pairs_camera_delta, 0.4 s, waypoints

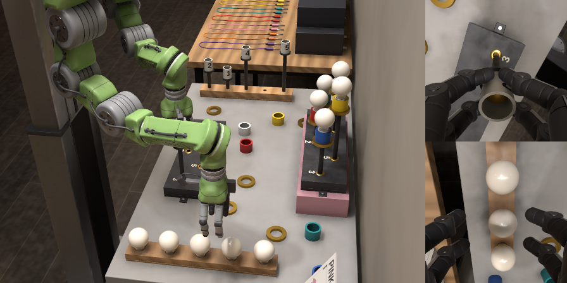R 8 202 1424, 4 83 56, 18 -55 81, 63, tips 18 -40 147, 18 39 147, -18 39 147, -18 -39 147. L -100 -7 1690, 4 83 56, -99 12 -11, 3, tips 19 9 144, 18 -10 145, -18 -10 144, -18 11 145. Base. Camera 1121, -4 -83 -56

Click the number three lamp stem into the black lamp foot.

R: position x=+1 y=+0 z=+0 rotation rx=-0.1 ry=+0.0 rz=+0.0 grip=+1 thumb thumb_x=+0 thumb_y=+0 thumb_z=+0 index index_x=+0 index_y=+1 index_z=+0 middle middle_x=+0 middle_y=+1 middle_z=+0 ring ring_x=+0 ring_y=-1 ring_z=+0 | L: position x=+1 y=+5 z=+4 grip=-3 thumb thumb_x=-1 thumb_y=-12 thumb_z=-6 index index_x=+0 index_y=+22 index_z=-11 middle middle_x=+0 middle_y=+20 middle_z=-10 ring ring_x=+0 ring_y=-23 ring_z=-11 | base forward=+0 left=+0 turn_left=+0.0
